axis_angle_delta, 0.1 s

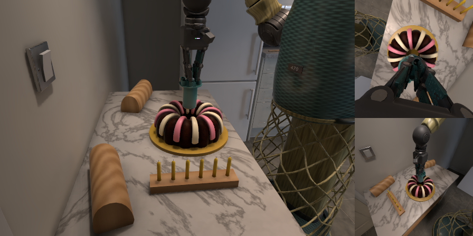R 595 -99 239, 1 -1 -100, 96 -27 1, 12. Base. Camera 1012 528 462, -45 -77 -46, -87 49 2

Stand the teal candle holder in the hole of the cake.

position: 0.0 0.0 -0.3; gripper: 0.9
base: 0.0 0.0 0.0
